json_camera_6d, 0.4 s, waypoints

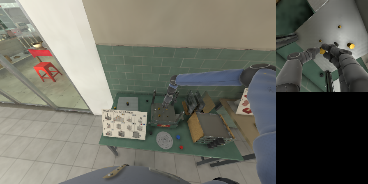R 311 156 1027, 0 70 71, -72 50 -49, 6, tips 0 -18 176, 15 7 178, -15 14 178. Base. Camera 977, 0 -70 -72
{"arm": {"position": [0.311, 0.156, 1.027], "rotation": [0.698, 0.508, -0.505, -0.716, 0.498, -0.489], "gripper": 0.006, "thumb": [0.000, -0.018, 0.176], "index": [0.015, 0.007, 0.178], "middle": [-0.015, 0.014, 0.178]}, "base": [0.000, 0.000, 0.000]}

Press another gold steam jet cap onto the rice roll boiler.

{"arm": {"position": [0.328, 0.167, 1.028], "rotation": [0.698, 0.509, -0.504, -0.716, 0.498, -0.489], "gripper": 0.000, "thumb": [0.000, -0.006, 0.172], "index": [0.015, 0.004, 0.176], "middle": [-0.015, 0.000, 0.172]}, "base": [0.000, 0.000, 0.000]}
